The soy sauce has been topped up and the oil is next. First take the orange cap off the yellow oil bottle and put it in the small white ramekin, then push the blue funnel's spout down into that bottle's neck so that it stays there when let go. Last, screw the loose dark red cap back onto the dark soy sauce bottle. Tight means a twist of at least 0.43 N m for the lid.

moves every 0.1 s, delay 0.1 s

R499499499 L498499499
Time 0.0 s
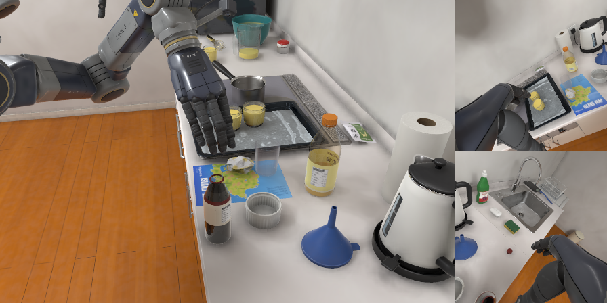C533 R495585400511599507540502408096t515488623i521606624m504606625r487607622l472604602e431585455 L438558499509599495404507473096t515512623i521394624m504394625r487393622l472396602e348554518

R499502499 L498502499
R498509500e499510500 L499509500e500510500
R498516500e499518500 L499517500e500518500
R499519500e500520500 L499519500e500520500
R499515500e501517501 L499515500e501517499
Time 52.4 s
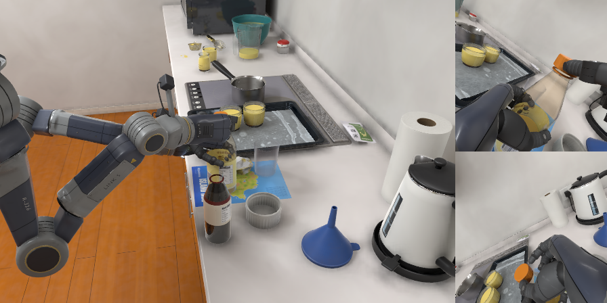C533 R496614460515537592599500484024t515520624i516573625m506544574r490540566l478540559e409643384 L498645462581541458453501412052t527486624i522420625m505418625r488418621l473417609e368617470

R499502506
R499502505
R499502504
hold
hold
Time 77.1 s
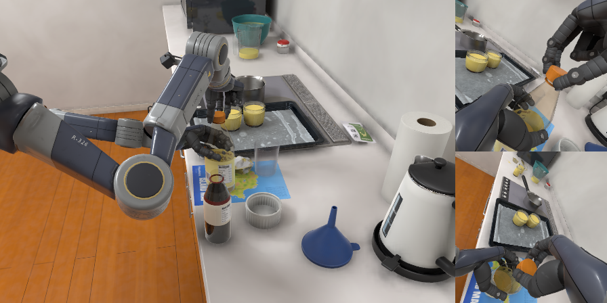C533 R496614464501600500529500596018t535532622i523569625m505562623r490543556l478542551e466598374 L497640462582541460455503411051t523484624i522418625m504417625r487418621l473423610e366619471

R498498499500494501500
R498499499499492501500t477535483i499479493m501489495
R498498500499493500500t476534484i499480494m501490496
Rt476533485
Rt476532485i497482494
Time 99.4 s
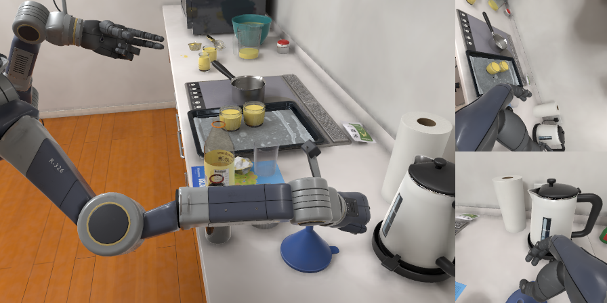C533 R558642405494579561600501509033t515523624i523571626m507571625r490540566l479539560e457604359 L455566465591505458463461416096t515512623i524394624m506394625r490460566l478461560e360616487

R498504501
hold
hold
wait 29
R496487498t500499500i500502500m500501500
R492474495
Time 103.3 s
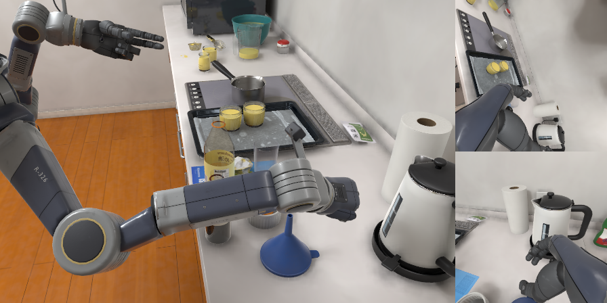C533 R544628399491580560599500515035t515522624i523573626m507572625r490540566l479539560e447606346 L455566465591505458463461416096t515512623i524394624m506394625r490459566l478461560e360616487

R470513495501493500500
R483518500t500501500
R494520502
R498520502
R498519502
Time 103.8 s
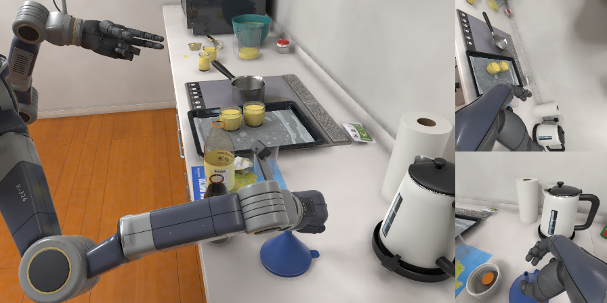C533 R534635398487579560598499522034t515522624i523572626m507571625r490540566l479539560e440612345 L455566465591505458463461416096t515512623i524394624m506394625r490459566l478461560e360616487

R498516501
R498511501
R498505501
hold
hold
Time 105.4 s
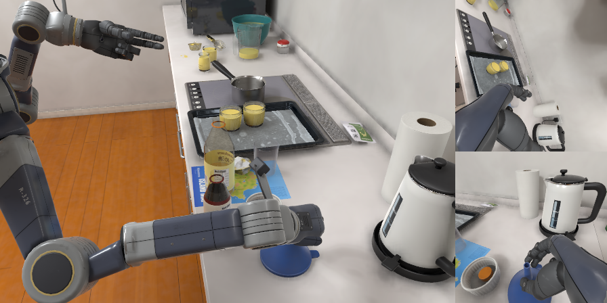C533 R533643399487579560597500522023t515528624i523565626m507566625r490540566l479539560e439616348 L455566465591505458463461416096t515512623i524394624m506394625r490459566l478461560e360616487

Rt500504500i500493500m500495500
Rt500504500i500493500m500495500
Rt500505500i500493500m500495500
Rt499500500i500499499m500495500
Rt500505499i499495498m500498499
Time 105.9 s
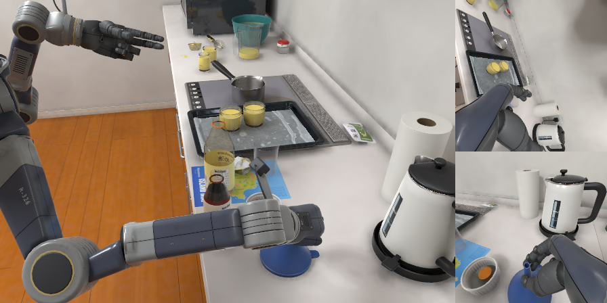C533 R533643399487579560597500522012t515532625i524558627m507559626r490540566l479539560e439616348 L455566465591505458463461416096t515512623i524394624m506394625r490459566l478461560e360616487

Rt501512496i499493497m499496497r500500498l500500498
Rt502520493i498490496m499494496r500500497
Rt502521492i498489496m499493496r500500497l501500497
Rt502519493r500500497
Rt502518494m500492497r500500497l501501497
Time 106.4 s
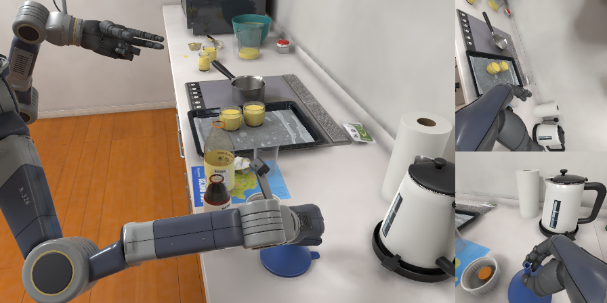C533 R533643399487579560597500522008t515534624i525556626m506558625r490540563l479539557e439616348 L455566465591505458463461416096t515512623i524394624m506394625r490459566l478461560e360616487

Rr500500497
Rr500500497l500500498
Rr500500497l500500498
hold
R499496500i497489496r500501498l500501498 Lt500488502i500505501m500506500
R500487500 Lt500482502i500511501m500512500
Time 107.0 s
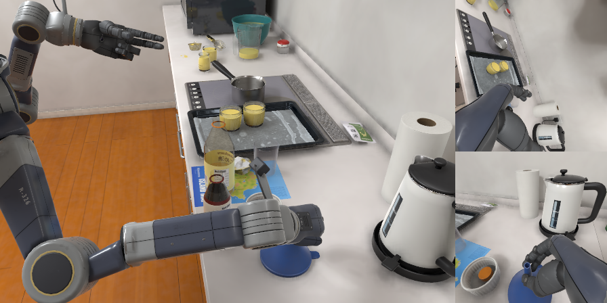C533 R533643399487579560597500522008t515533624i525556626m506558625r490540559l479540553e439616348 L455566465591505458463461416096t515512623i524395624m506394625r490459566l478461560e360616487

R501477500501500501500e507488495 Li500513501m500512500
R502466501r499501499l500501499e510483493 Lt500489500i500511500m500512500
R503459501502500501500e512481494 Lt500489500i500511500m500512500
R503457501502500501500e513481496 Lt500487500i500511500m500512500
R503457501502500501500r500501499e513480497 L500499499t500494500i500511500m500512500
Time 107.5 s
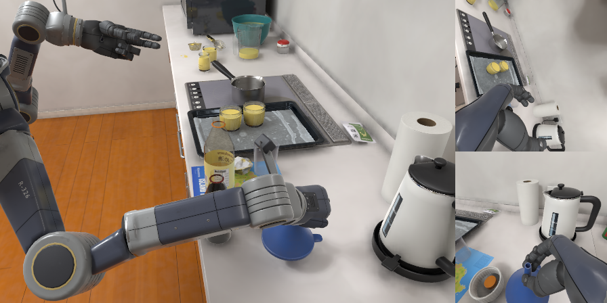C533 R535627399485577562598501522008t515533624i524556626m506558625r490542557l478542551e444607344 L455566465591505458463461416060t515489625i524414626m506414625r490459566l478461560e360616487

R502458503503500502500e513480498 L506500498t500497500i500510500m500507500
R500458506507501504500e513481499 L512502496t500498500i500505500m500505500
R496457512512501507500 L518503493i500503500m500504500
R492456517517501510500 L522503492t501500500i500502500m500501500
R489458520520502513500 L523503492t501485497i499509498m500508498r500500498l500500499
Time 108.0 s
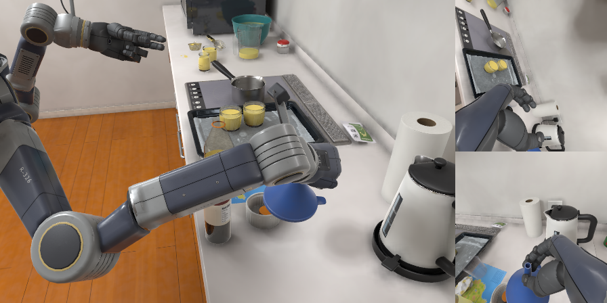C533 R535603404480566572597506521008t515533624i524556626m506558625r490542556l478542551e450599345 L462567463591505458463461416043t515483625i524425626m506425626r490459566l478461560e363614484

R487462523521502514500 L521503493t500498500i500500499m500501500r499500500l501500500
R483467525522501513500e500507505 L517502494i500498500
R481471525523502513500 L511501496r500500501
R479476525523502514500 L504500498
R476480526522502514500 Lm500499500
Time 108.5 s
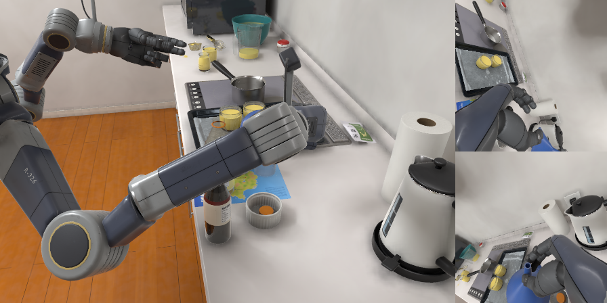C533 R528584416471530591595521523008t515533624i524556626m506558625r490542556l478542551e450602347 L472569460591505458463461416039t515480625i523426625m506426625r490460566l479461560e367612482

R474484528522502514500
R473486528522502514500t503519493r500501499e483530512
R472488528522502514500e481530513
R473488526521501513500e481529516
R477490522518501510500e484523515
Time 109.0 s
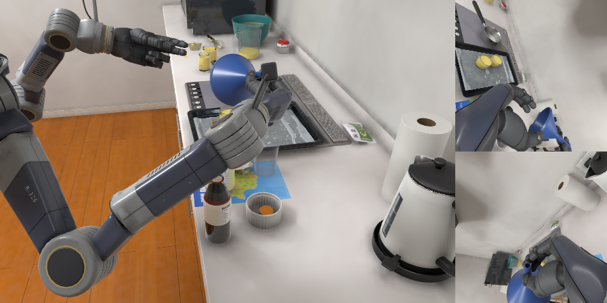C533 R513573434474477594587536533008t515533624i524556626m506558625r490543556l478542551e440621355 L473569460591505458463461416040t515481625i523426625m506425625r490460566l479461560e367612482

R484493516512501507500e488516511
R491496507506500504500
R497498501502500501500
hold
hold
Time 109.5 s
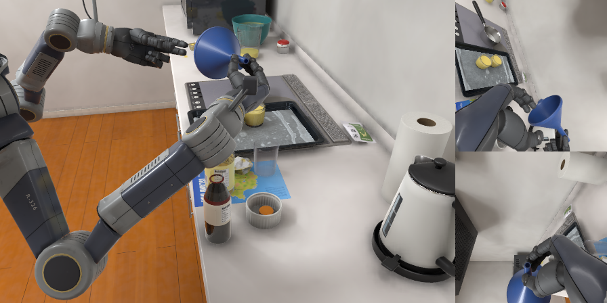C533 R508570439478461589584539537008t515534624i524556626m506558625r490543556l478542551e437625358 L473569460591505458463461416040t515481625i523426625m506425625r490460566l479461560e367612482

L505498496501500500500t500498500m500501500e504494501
L513497493502501500500t501490499i500504500m500504499r500500499l500500499
L518498490502501500500t500496500i500503500m500504500r500501500l499500500
L521499489502501500500t500497500i500505500m500505500l500500501
L520499489t500492498i500504499m500504499r499500500l501500500
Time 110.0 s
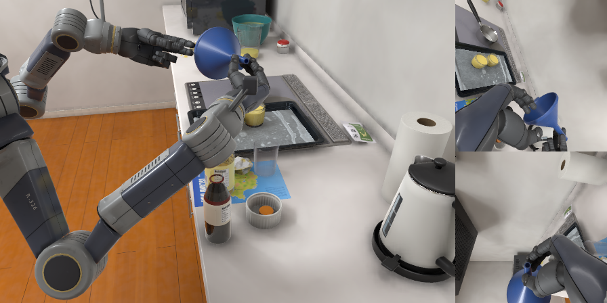C533 R508570439478461589584539537008t515534624i524556626m506558625r490543556l478542551e437625358 L480568456590506457462463415031t515475624i523429625m506429625r490460566l478461559e372607480

L517499491t502477493i499511497m500510496r500500498l501500498
R497499500 L513500492t500495499i500502500m500503500r500499500l500500499
L509500494t499509502i500498501m500498502r500500501l500500501
L504500497i501495502l500500501
hold
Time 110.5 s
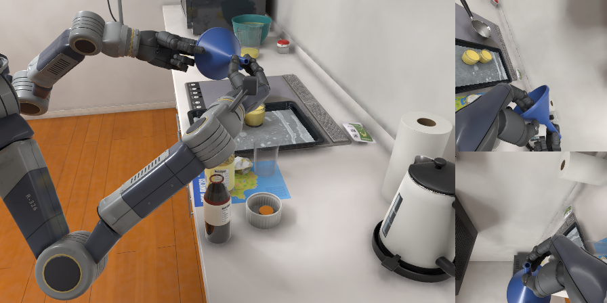C533 R508570439478461589584539537008t515534624i524556626m506558625r490543556l478542551e436625358 L488569452590507457462463415021t515470623i523433625m506433625r490460566l479461559e376603476

Lm500499500
Lt500495500i500504500m500505500
Li500506500
Li500506500m500505500
Lt500496500i500506500m500506500
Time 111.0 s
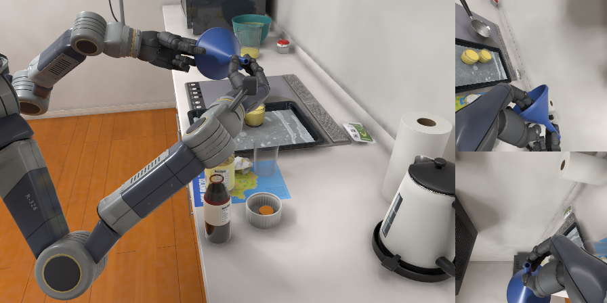C533 R508570439478461589584539537008t515534624i524556626m506558625r490543556l478542551e436625358 L488569452590506457462463415017t515469624i524437626m506437626r490460566l479461560e376603476

Lt500497500i500506500m500506500
Rt503518494i497488495 Lt500496500i500506500m500506500
Lt500496500i500506499m500506499
Lt500496500i500506499m500506499
Lt500496500i500506500m500505500
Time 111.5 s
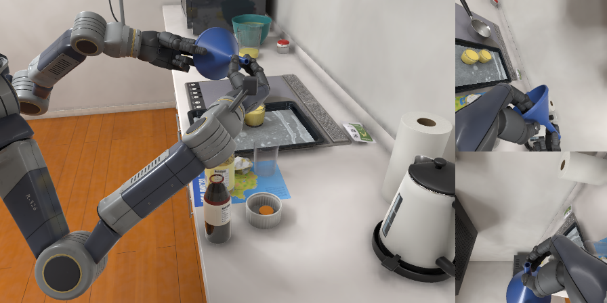C533 R508570439478461589584539537008t516533624i524556626m506557625r490543556l478542551e436625358 L488569452590507457462463415004t515465624i524445625m506445625r490460566l479461560e376603476

Lt500496500
Lt501494498i499503499m500502499
Lt502480491i497509495m499509494r500499498l500500498
Lt504468483i495515491m498515490r500500497l501500497
Lt505466482i495517491m498516490r500500497
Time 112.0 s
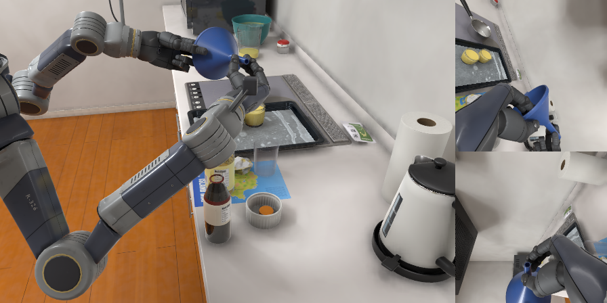C533 R508570439478461589584538538008t516533624i524556626m506557625r490543556l478542551e436625358 L488569452590507457462463415000t515461624i524448625m507448625r490460565l478461558e376603476

Lm498516490r500500497l501499497
Lt503474488i500514494m498513493r500500497
Lt502477490i497511495m499511494r500500497l500500498
Lr500500497l500500498
Ll500500498
